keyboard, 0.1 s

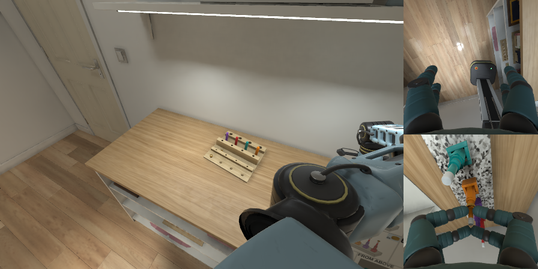R 640 538 342, 27 93 -24, 65 0 76, 5, tips 19 -10 110, 19 11 109, -19 7 108, -19 -7 108. L -477 294 81, 0 100 0, 70 0 72, 112, tips 19 66 131, 19 -66 131, -19 -66 131, -19 66 131. Base. Head -46 41. Camera 634, 0 66 75, 100 0 0

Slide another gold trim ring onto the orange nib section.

R> f1 j1 x5
